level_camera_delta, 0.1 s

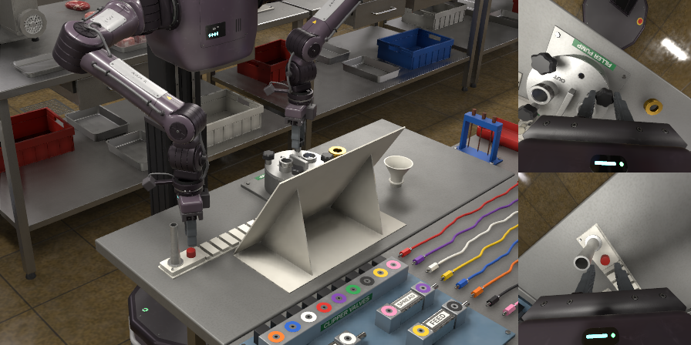R -145 938 1389, 1 100 0, -21 0 98, 35. L 121 903 1813, 0 100 0, 36 0 93, 33. Base. Camera 1013, 1 49 87, 100 -1 0

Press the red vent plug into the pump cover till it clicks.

R500500500 L500500500500447500513 B500500500
